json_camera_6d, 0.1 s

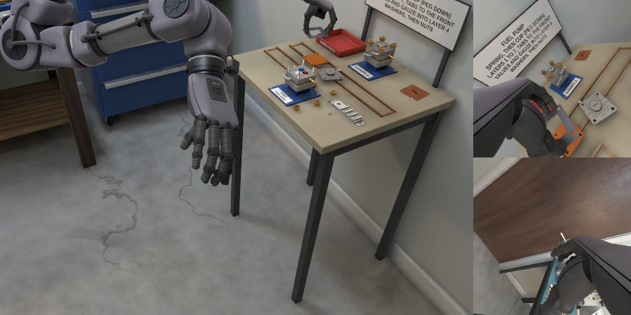R -58 4 758, -38 87 31, 56 49 -67, 96, tips 15 -12 123, 26 105 124, 5 106 125, -16 106 122, -40 102 103. L 270 -423 1488, -2 74 67, -99 8 -13, 53, tips 13 -11 124, 23 -80 125, 5 -80 125, -12 -41 57, -27 -38 52. Base. Camera 797, 3 -75 -66
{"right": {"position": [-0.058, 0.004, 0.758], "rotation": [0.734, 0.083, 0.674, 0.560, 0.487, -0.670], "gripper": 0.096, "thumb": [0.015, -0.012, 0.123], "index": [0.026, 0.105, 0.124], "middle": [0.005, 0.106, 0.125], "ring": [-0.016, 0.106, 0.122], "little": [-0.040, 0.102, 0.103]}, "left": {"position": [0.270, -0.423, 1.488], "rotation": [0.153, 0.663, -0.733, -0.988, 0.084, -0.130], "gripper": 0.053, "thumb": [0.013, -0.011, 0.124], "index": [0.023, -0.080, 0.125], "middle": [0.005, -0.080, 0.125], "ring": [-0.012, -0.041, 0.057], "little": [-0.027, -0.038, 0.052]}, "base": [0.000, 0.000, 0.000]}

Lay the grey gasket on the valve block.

{"right": {"position": [-0.058, 0.004, 0.757], "rotation": [0.734, 0.083, 0.674, 0.560, 0.486, -0.670], "gripper": 0.096, "thumb": [0.015, -0.012, 0.123], "index": [0.026, 0.105, 0.124], "middle": [0.005, 0.106, 0.125], "ring": [-0.016, 0.106, 0.122], "little": [-0.040, 0.102, 0.103]}, "left": {"position": [0.250, -0.400, 1.456], "rotation": [-0.138, 0.655, -0.743, -0.990, -0.110, 0.087], "gripper": 0.039, "thumb": [0.016, -0.032, 0.122], "index": [0.023, -0.070, 0.124], "middle": [0.005, -0.070, 0.123], "ring": [-0.011, -0.041, 0.057], "little": [-0.027, -0.038, 0.052]}, "base": [0.000, 0.000, 0.000]}
